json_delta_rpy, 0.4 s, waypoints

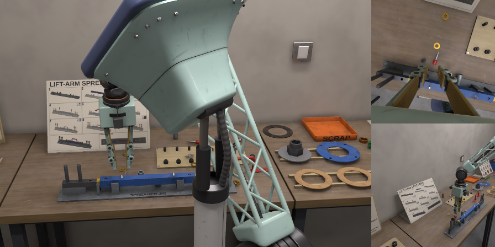R 789 21 79, 5 -2 -100, -38 -93 0, 34. Base. Camera -490 549 869, 77 -48 -42, -53 -85 0

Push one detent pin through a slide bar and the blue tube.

{"arm": {"position": {"x": 3.5, "y": -6.0, "z": -46.9}, "rotation": {"roll": -2.9, "pitch": -6.7, "yaw": -10.5}}, "base": {"forward": 0.1, "left": -0.1, "turn_left": 0.0}}
